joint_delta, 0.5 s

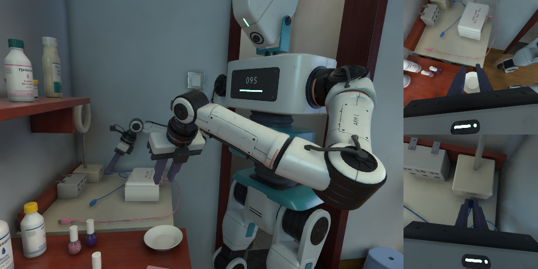R joints 3 32 21 91 27 -74 5, 482 -561 39, 47 -19 -86, -38 -92 0, 12. L joints 57 28 -59 104 -100 78 -27, 430 -26 190, -2 -58 -82, -100 3 0, 30. Torso joints 394. Base. Camera 673 535 436, -54 -82 -19, -84 54 5

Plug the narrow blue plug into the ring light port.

R528502486468491511501494 L500499500497500500499500
